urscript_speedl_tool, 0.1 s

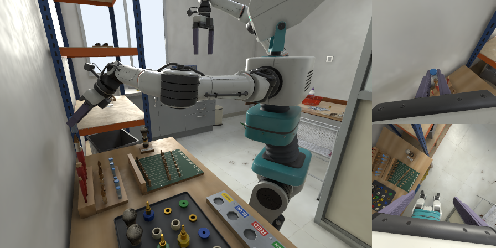R 95 -22 1067, 0 100 0, 62 0 78, 128. L -421 218 648, -75 66 0, 0 0 100, 20. Base. Camera 1316, -1 34 94, 100 2 0

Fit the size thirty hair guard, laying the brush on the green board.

speedl(in_tool([0.000, 0.000, 0.000, 0.00, 0.00, 0.00]), a=5) # right
rq_move(0) # right
speedl(in_tool([-0.046, -0.001, 0.052, 0.00, 0.00, 0.00]), a=5) # left
rq_move(255) # left
set_base([0.000, 0.000, 0.00])
